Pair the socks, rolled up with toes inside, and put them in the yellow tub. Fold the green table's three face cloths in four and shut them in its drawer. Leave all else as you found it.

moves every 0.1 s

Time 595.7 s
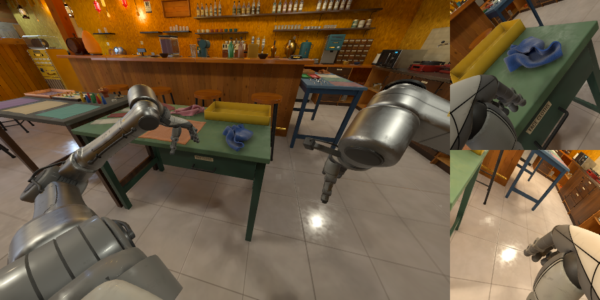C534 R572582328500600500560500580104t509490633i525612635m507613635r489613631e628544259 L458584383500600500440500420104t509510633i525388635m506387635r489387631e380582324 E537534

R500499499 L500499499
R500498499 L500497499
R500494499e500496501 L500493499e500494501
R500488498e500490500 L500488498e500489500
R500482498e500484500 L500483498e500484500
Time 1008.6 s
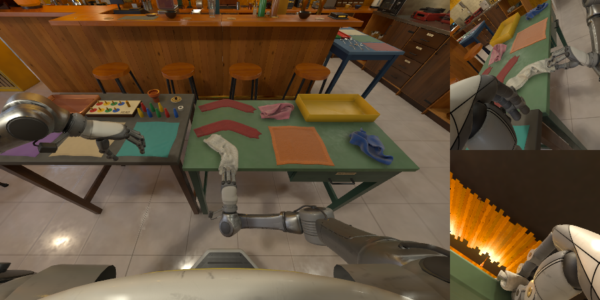C550 R501653345500509600500400509004t516538635i525558637m507559637r489552631e577635283 L414605333500600500413500450069t512492634i525406635m507407635r489406631e345557249 E500550

Rt502519494
Rt502520493i498487495
R501498500498500500500t503522493i497486495m500490496
R501496500495500500500t503522492
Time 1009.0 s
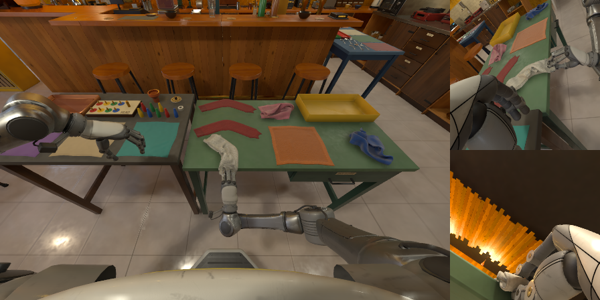C550 R501653346500510599500401510003t516538635i526556636m507559637r489552631e578635283 L414605333500600500413500450069t512492634i525406635m507407635r489406631e345557249 E500550

R501493500491500500500t503522492
R501491500488500500500t503523492
R502489501485500500500t503523492
R502488501483500501500t503523492
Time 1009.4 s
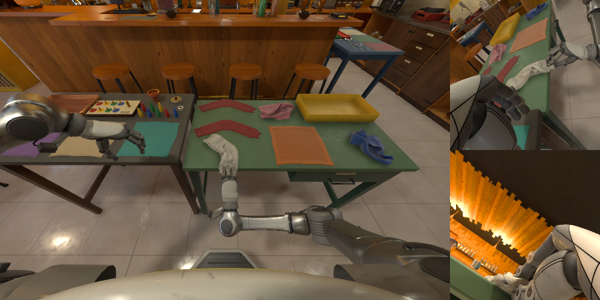C551 R501650346500529596500404529003t516538635i526555636m508558638r489552631e583634282 L414605333500600500413500450069t512492634i525406635m507407635r489406631e345557249 E500550

R501487501483500500500t503523492
R500487501483500500500t503524492m498490495e510496501
R501488502483500500500t503524492e508496502
R501489503482500500500t503524492e506497501
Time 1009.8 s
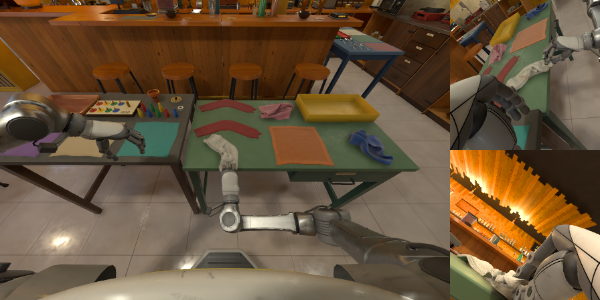C550 R501647347500552585500415552003t516538636i526555636m507558637r489552631e587633282 L414605333500600500413500450069t512492634i525406635m507407635r489406631e345557249 E500550

R501490503482500500500t503524492e504498501
R501490503483500500500t503524492m499490495
R501490505483500500500t503524492i496488495
R500490506482500500500t503524491
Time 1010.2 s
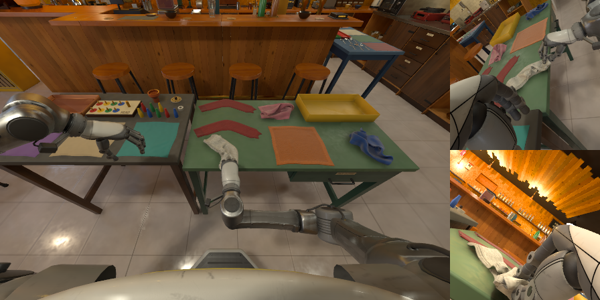C550 R501644348500573569500431573003t516538636i525555636m506558637r489552631e588632282 L414605333500600500413500450069t512492634i525406635m507407635r489406631e345557249 E500550

R500491506482500500500t503524491e495497509
R501492506483500500500t503524492e494496512
R501493507483500500500t503524492e493495512
R501493508482500500500t503524492e490495512
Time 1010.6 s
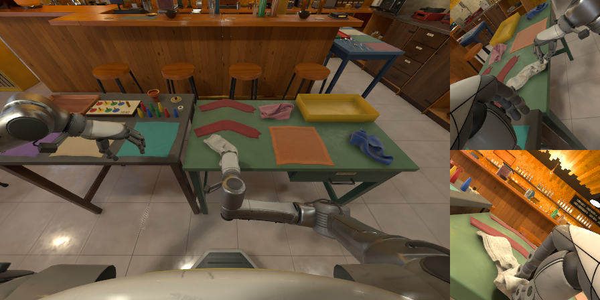C551 R501642350500588548499452588003t516538636i525556636m506558637r489552631e586631286 L414605333500600500413500450069t512492634i525406635m507407635r489406631e345557249 E500550

R501493508482500500500t503524492e489495514
R501494508482500500500t503524492e488495515
R500494509482500500500t503524492e487493516
R500494509483500500500t503524492e487492517
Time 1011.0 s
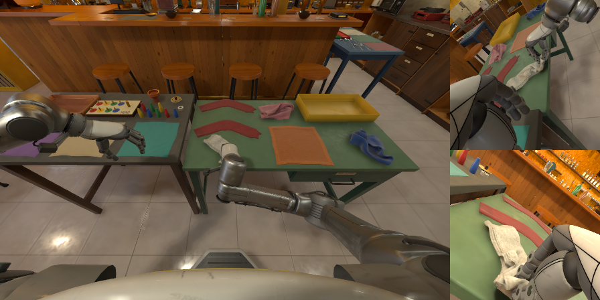C551 R501640353499597524499476597003t516538636i525556636m506557637r489552631e582629292 L414605333500600500413500450069t512492634i525406635m507407635r489406631e345557249 E500550

R501495509483501500500t503524492e487491517
R501496509482501500500t503524492
R501497510482500500500t503524492
R501498510482500500500t503524492
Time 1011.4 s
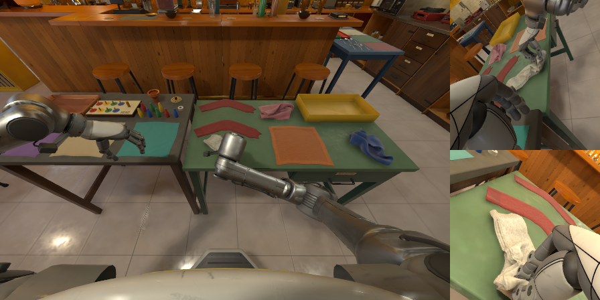C551 R501640356500600498499502600002t516538636i525555636m506557637r489552631e576625298 L414605333500600500413500450069t512492634i525406635m507407635r489406631e345557249 E500550

R501498510482500500500t503524492
R501499510482500500500t503524492
R501500510483500500500t503524492
R501501510483500500500t503524491
